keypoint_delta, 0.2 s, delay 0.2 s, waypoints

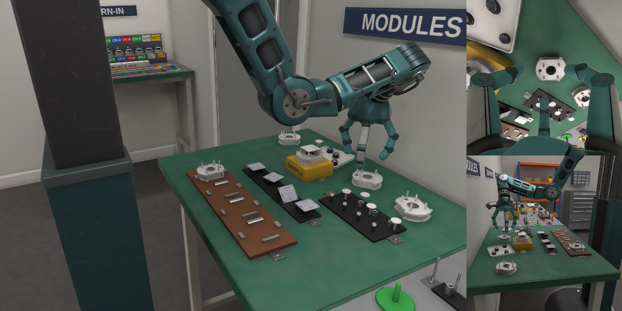R 312 355 760, 2 100 1, 54 0 -84, 77, tips 0 -47 152, 40 23 152, -41 23 152. Base. Camera 429, -1 42 91, 100 2 0

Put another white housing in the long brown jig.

R519516500492500500500500494t500500500i500500500m500500500 B500500500
